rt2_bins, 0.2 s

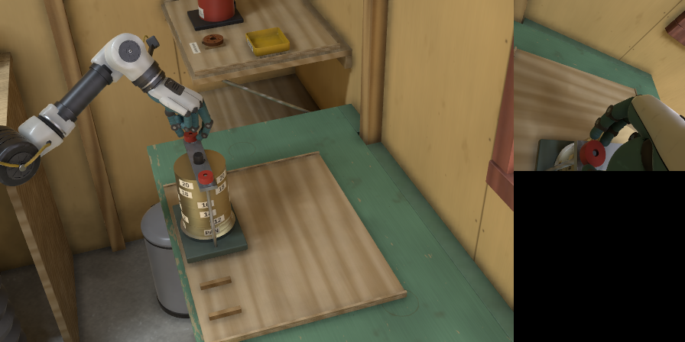R 580 -276 1030, 0 0 -100, 58 -82 0, 30, tips 16 26 124, 23 70 125, 6 70 125, -10 40 65, -21 39 59. Base. Camera -99 -1299 1820, 51 61 -60, 73 -68 -7

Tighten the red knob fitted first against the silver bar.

0 128 128 126 128 128 128 167 128 128 128 128 128 128 128 128 128 128 128 128 128 128 128 128 128 128
